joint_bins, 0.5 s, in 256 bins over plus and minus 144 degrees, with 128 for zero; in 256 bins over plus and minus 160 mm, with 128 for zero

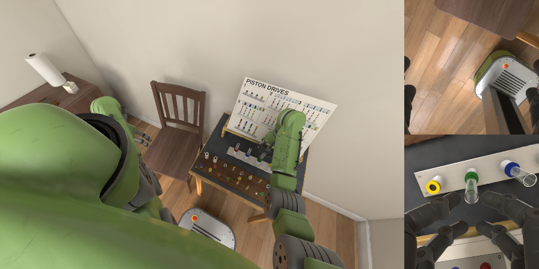R joints -12 20 21 70 124 143 57, 566 -98 133, 0 0 -100, 20 98 0, 20, tips 19 -18 146, 18 18 146, -18 12 146, -18 -12 146. L joints 60 -36 88 59 57 -143 117, 259 504 185, 0 0 -100, 51 -86 0, 126, tips 18 74 147, 18 -74 147, -18 -74 147, -18 74 147. Torso joints 756. Base. Camera 95 34 822, 49 26 -84, 47 -88 0

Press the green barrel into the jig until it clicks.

128 127 129 128 127 129 127 3 128 135 128 128 122 128 128 122 128 128 134 128 128 128 128 128 128 128 128 255 128 128 128 128 128 128 128 128 128 128 128 128 128 128 128 128
